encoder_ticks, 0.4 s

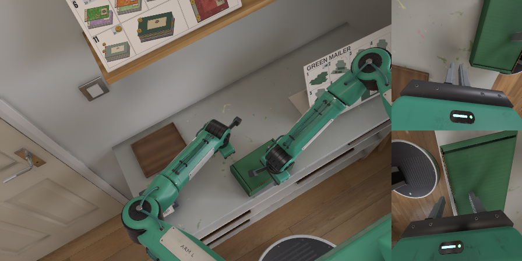R joints 92 15 -125 110 74 -57 8, 458 -28 77, 7 0 -100, 100 4 7, 60. L joints 83 28 -103 90 82 -65 -22, 626 81 132, 9 -13 -99, -99 -6 -8, 10. Torso joints 731. Base. Camera 181 282 1186, 48 -12 -87, -47 -87 -14
3094,2216,624,3298,2887,1395,2144,60,2993,2365,880,3077,2978,1307,1796,10,731,0,0,2048

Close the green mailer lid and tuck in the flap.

3090,2216,624,3289,2906,1397,2126,60,2995,2524,829,3279,2685,1367,1941,15,730,0,0,2048
